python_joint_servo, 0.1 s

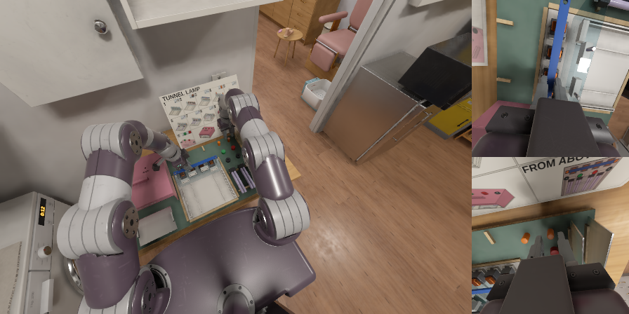R joints 10 69 7 55 0 49 -9, 590 -283 70, -1 0 -100, -1 -100 0, 30. L joints -20 48 19 82 30 30 -97, 482 -21 96, -1 -26 -97, -100 2 1, 15. Torso joints 836. Base. Camera 7 -33 829, 48 -25 -84, -45 -89 0
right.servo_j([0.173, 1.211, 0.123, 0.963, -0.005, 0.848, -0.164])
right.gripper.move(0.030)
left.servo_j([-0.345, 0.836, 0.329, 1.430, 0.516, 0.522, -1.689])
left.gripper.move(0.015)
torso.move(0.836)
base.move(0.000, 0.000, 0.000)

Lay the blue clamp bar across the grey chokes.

left.servo_j([-0.345, 0.849, 0.334, 1.420, 0.525, 0.514, -1.697])
left.gripper.move(0.000)
